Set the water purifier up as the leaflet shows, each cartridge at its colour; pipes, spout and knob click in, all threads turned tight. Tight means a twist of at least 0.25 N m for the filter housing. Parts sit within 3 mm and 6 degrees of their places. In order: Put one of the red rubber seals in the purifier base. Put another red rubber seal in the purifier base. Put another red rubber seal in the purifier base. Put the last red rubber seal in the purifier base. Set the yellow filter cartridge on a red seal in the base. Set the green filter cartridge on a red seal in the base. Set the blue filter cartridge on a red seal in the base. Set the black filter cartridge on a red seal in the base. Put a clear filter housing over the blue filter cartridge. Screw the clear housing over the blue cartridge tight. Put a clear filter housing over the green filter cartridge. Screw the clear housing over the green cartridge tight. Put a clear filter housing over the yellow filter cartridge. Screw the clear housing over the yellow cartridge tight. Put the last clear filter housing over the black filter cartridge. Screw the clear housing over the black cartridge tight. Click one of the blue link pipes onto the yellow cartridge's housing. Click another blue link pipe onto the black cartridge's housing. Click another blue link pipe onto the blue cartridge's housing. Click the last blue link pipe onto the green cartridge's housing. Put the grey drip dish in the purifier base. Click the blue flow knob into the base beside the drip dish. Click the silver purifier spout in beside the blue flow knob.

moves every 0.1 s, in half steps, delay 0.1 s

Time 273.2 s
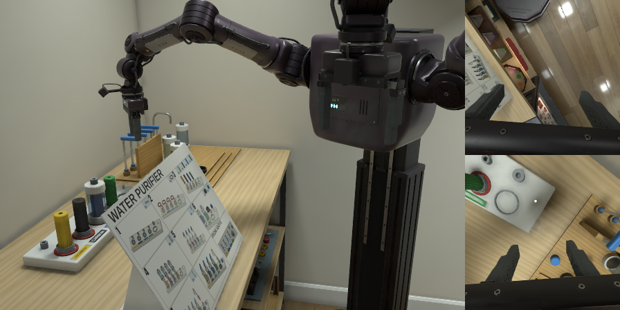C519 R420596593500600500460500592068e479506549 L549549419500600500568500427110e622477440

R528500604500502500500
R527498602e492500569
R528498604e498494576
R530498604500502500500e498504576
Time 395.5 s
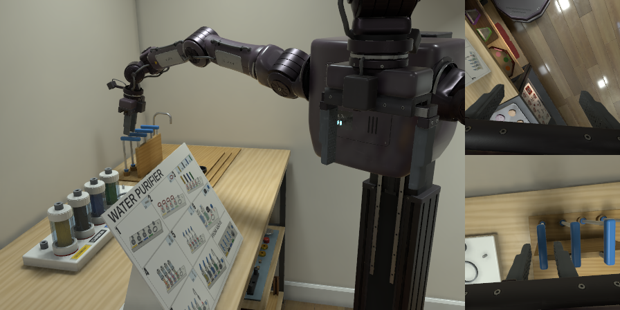C519 R405603625480598505523500597033e479524571 L542549377500600500568500427110e615478398

R504534499
R504526501
R504516501
R504506499
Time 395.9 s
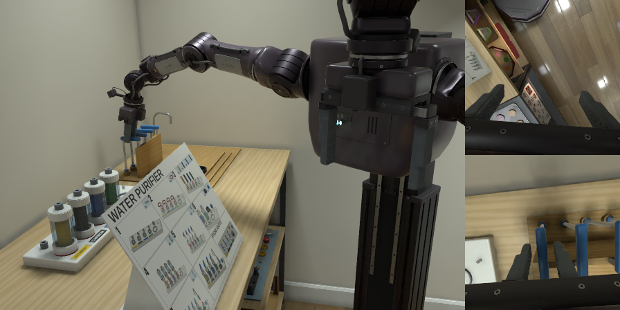C519 R404610625480598505524500597033e478528571 L542549377500600500568500427110e615478398

hold
hold
R504498499500500500468
hold
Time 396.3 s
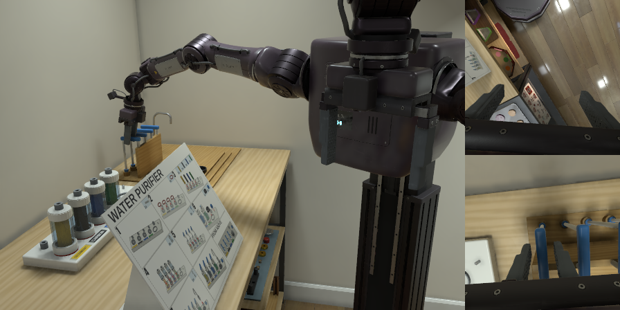C519 R404611625480598505524500597033e478529571 L542549377500600500568500427110e615478398

hold
hold
hold
hold
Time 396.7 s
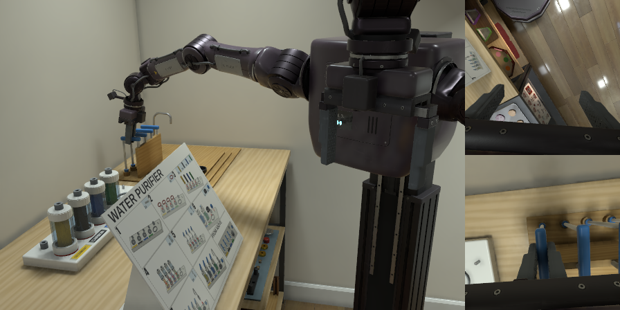C519 R404611625480598505524500597014e478529571 L542549377500600500568500427110e615478398

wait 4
R506494498
hold
hold
hold
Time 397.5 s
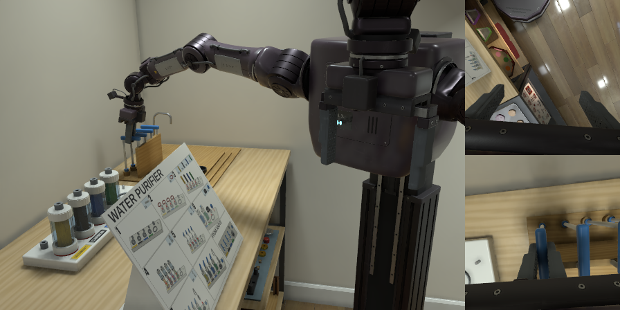C519 R404611625480598505524500597013e478528571 L542549377500600500568500427110e615478398

R504476499
R503454495
R501444470
R499446442
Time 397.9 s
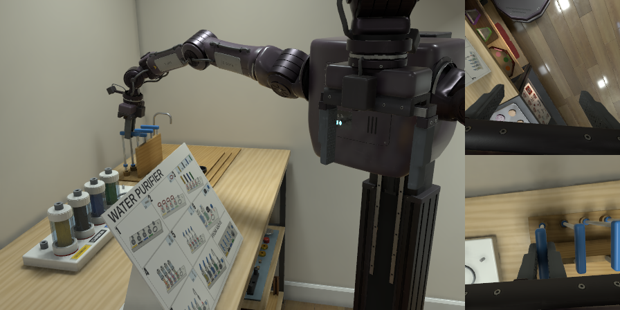C519 R404604623480598505524500597013e477523568 L542549377500600500568500427110e615478398

R493454414
R490468397500500500500
R488478391
R488482393
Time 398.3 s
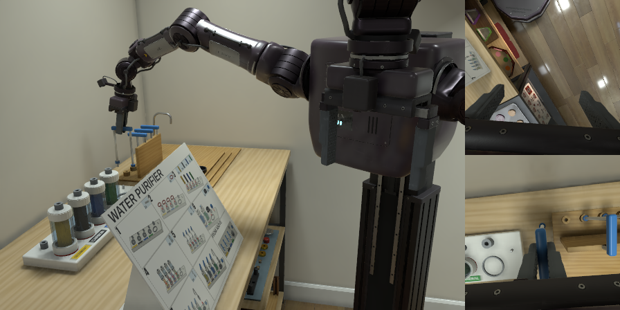C519 R402597604480598505524500597013e473511553 L542549377500600500568500427110e615478398

R491484394
R490484390
R489486388
R487488389
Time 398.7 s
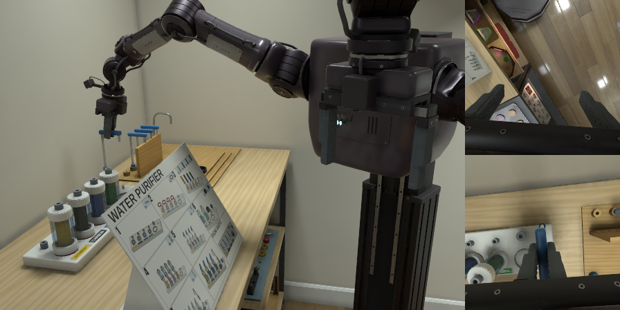C519 R399594580480598505524500597013e471504533 L542549377500600500568500427110e615478398

R488490391500498500500
R488490391e512486442
R488492391
R488492393
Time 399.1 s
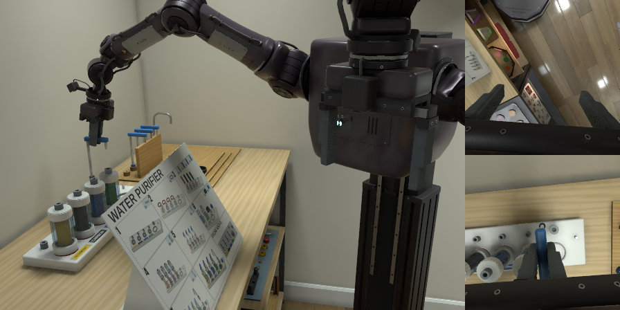C519 R395592556480598505523500597013e473500518 L542549377500600500568500427110e615478398

R488494391
R490494390
R488494391
R488496391
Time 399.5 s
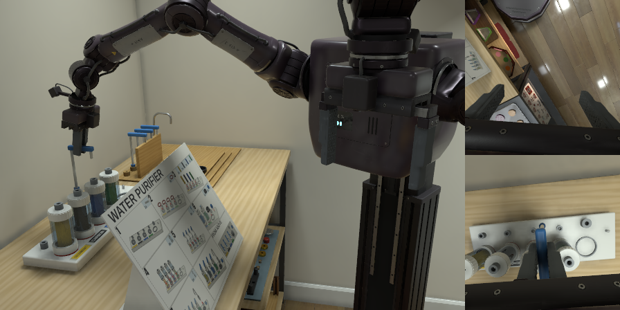C519 R391591528480598505523500597013e477499504 L542549377500600500568500427110e615478399

R488500391
R488502391498498501500
R488504391
R489510395
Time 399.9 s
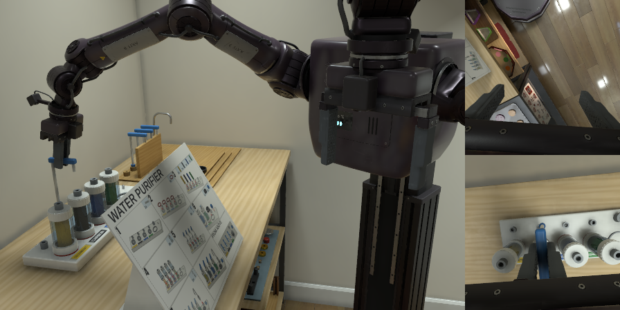C519 R388592504480598504523500597013e478501497 L542549377500600500568500427110e616478399

R491516407e489540472
R494524426e487550472
R497528457e488546481
R501526483e489536491
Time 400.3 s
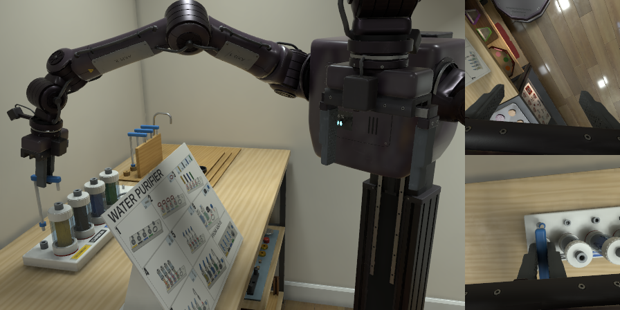C519 R386598488480598505523500597013e477510491 L542549377500600500568500427110e616478398

R503512497
R502502501
hold
hold
